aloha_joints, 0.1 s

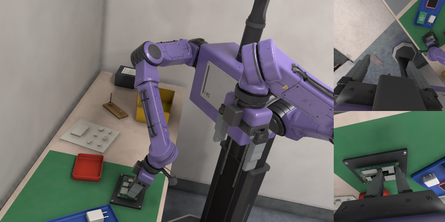R joints 101 -11 51 85 67 77 -68, 455 50 40, 30 -23 -93, 60 80 -1, 31. L joints 155 65 56 91 49 156 137, 427 403 475, 0 0 -100, 0 -100 0, 94. Torso joints 805. Base. Camera 922 831 918, -49 -70 -51, -86 49 15
[2.709, 1.129, 0.972, 1.583, 0.849, 2.729, 2.384, 1.00, 1.768, -0.198, 0.892, 1.489, 1.162, 1.342, -1.186, 0.33, 0.805, 0.000, 0.000, 0.000]

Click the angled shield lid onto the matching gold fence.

[2.709, 1.129, 0.972, 1.583, 0.849, 2.729, 2.384, 1.00, 1.774, -0.196, 0.895, 1.498, 1.162, 1.344, -1.184, 0.45, 0.805, 0.000, 0.000, 0.000]
